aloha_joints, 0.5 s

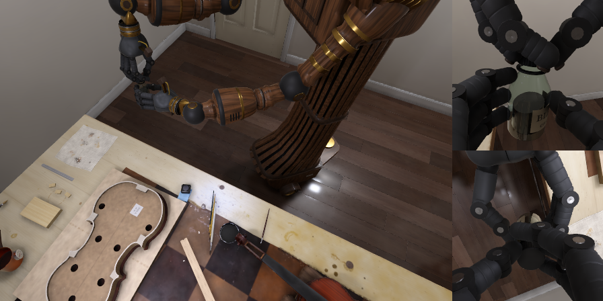R joints 55 -17 52 0 -100 -19, 718 -19 258, 9 19 -98, 84 52 18, 15, tips 0 -14 144, 23 -7 140, 0 18 146, -23 17 146. L joints 23 -7 65 77 -47 -8, 727 -10 205, 64 -77 -9, -77 -62 -18, 34, tips 0 28 145, 23 -19 146, 0 -24 146, -23 -25 146. Torso joints 933. Camera 633 699 847, -15 -50 -85, -95 30 0
[0.402, -0.128, 1.136, 1.352, -0.825, -0.134, 0.27, 0.000, 0.028, 0.145, 0.023, -0.019, 0.146, 0.000, -0.024, 0.146, -0.023, -0.025, 0.146, 0.957, -0.295, 0.909, 0.000, -1.751, -0.331, 0.12, 0.000, -0.014, 0.144, 0.023, -0.007, 0.140, 0.000, 0.018, 0.146, -0.023, 0.017, 0.146, 0.933]

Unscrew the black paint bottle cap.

[0.405, -0.127, 1.133, 1.350, -0.824, -0.131, 0.16, 0.000, -0.003, 0.132, 0.023, -0.004, 0.140, 0.000, -0.008, 0.142, -0.023, -0.010, 0.141, 0.934, -0.285, 0.955, -0.001, -1.774, -1.352, 0.00, 0.000, 0.008, 0.133, 0.023, -0.007, 0.139, 0.000, 0.000, 0.138, -0.023, -0.005, 0.136, 0.933]
